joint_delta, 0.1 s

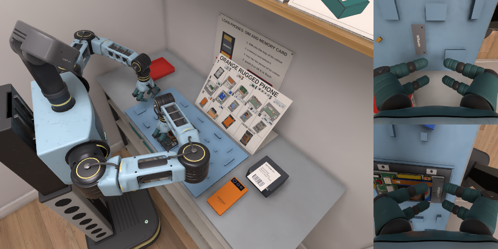R joints 89 22 -99 111 -94 82 71, 369 -12 61, 0 -1 -100, -95 -31 1, 22, tips 19 -19 109, 19 19 109, -19 19 109, -19 -19 109. L joints 77 73 -85 130 -97 87 -111, 367 251 73, 0 0 -100, -98 -20 0, 23, tips 19 20 109, 19 -20 109, -19 -19 109, -19 20 109. Torso joints 647. Base. Camera 175 -588 900, 28 56 -78, 90 -44 1

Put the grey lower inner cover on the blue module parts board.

R480460489481476484579501t500500500i500501501m500500500r500500500 L500500500500500500500501t500499500i500500500m500500500r500500500 B500500500
